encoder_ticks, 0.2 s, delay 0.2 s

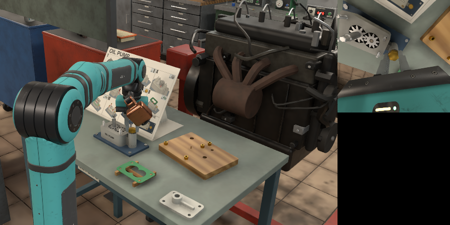R joints -32 -2 105 0 76 169, 545 306 927, 0 0 -100, 69 -72 1, 25. Camera -257 -671 1583, 64 64 -42, 71 -70 4
1680,2027,3245,2044,2918,3967,25

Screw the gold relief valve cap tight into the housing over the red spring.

1681,2027,3246,2044,2919,3988,35
